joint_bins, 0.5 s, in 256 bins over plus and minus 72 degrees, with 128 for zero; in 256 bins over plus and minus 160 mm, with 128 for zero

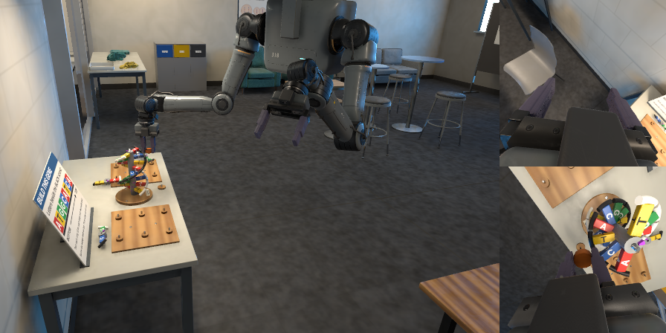R joints 14 7 48 79 -56 -97 -34, 410 -512 233, 1 0 -100, 66 -75 0, 31. L joints 14 12 2 123 -12 -89 26, 573 314 548, 73 18 -65, 24 -97 0, 94. Torso joints 707. Base. Camera 1301 844 854, -70 -59 -40, -66 75 4

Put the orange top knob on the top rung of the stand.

145 140 132 108 104 121 84 0 128 128 128 128 128 128 128 255 128 128 128 128
